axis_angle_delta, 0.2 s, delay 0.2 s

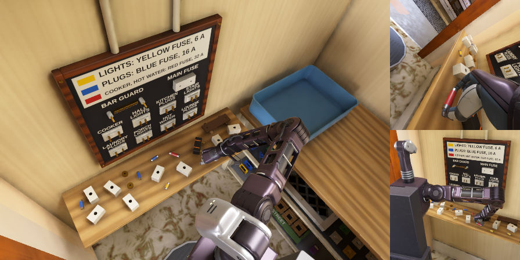R 336 -367 829, 24 -13 -96, 45 89 0, 27, tips 13 11 105, 12 64 105, 5 37 55, -8 34 49, -18 34 45. Base. Camera 95 136 1906, 31 -46 -83, -76 -65 8

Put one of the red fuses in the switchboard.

position: 5.1 2.9 2.9; rotation: -0.39 -0.91 0.12 18.8; gripper: 1.2; thumb: 0.4 4.0 -1.4; index: 0.8 -4.1 -1.9; middle: 0.0 0.0 -0.1; ring: 0.0 0.1 -0.1; little: 0.0 0.1 -0.2
base: 0.0 0.0 0.0
